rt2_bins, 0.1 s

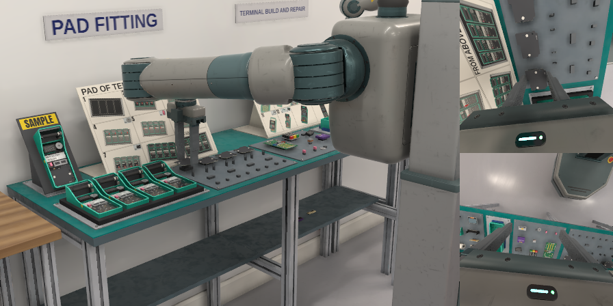R 438 -415 214, 0 0 -100, 0 100 0, 128. L 675 71 39, 0 0 -100, -100 2 0, 53. Base. Camera -617 1140 572, 69 -66 -30, -70 -72 -1

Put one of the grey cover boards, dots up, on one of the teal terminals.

0 128 128 128 128 128 128 0 117 139 133 128 128 128 157 128 128 128
